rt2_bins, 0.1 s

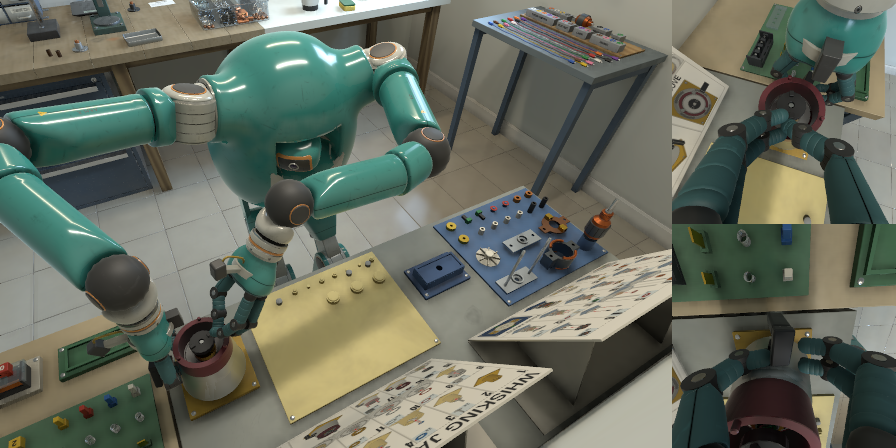R 468 -405 60, 0 0 -100, -100 -2 0, 25, tips 0 -20 130, 12 21 130, -12 21 130. L 485 -311 136, 17 -64 -75, -97 -26 0, 0, tips 0 5 144, 12 -3 146, -12 -4 144. Base. Camera 849 -295 709, -61 32 -72, 46 89 1

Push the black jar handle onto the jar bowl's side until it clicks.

0 128 128 132 128 128 128 234 128 127 128 128 128 128 128 128 128 127 127 131 128 128 128 255 128 128 128 128 128 128 128 128 128 128 128 128
